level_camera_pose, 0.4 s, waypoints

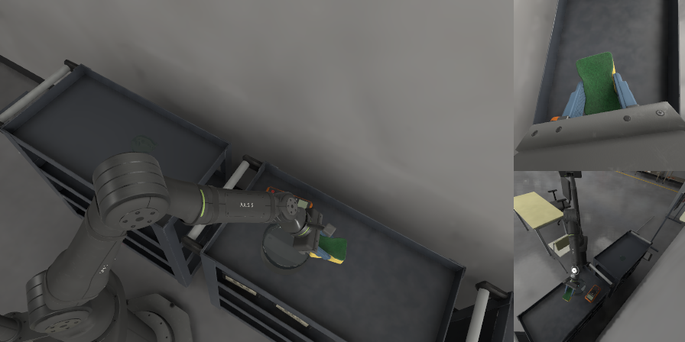R 252 959 348, 67 73 -16, -23 0 -97, 49. Camera 1102, 5 85 52, 100 -6 0
R563740337567573484477500403049

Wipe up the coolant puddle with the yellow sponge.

R543733352568573492489500401048
